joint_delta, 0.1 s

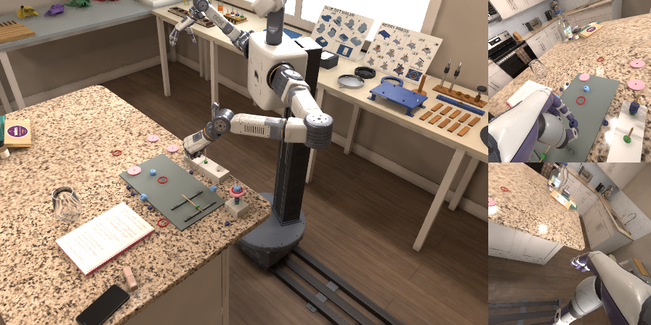R joints -33 64 75 119 84 -97 3, 338 -525 261, 0 0 -100, 100 0 0, 96, tips 15 -12 123, 21 106 124, 4 106 125, -13 107 122, -28 104 102. L joints 108 85 -110 120 -95 48 -148, 484 316 157, -4 -25 -97, -99 17 0, 5, tips 15 -32 124, 16 -60 125, 7 -44 67, -10 -41 60, -22 -40 54. Torso joints 762. Base. Camera 717 1505 1072, -27 -74 -62, -95 32 3

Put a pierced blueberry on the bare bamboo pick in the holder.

L499497518574498515521495t501493498i501505498m500500500r500500500l500500500 B500500500
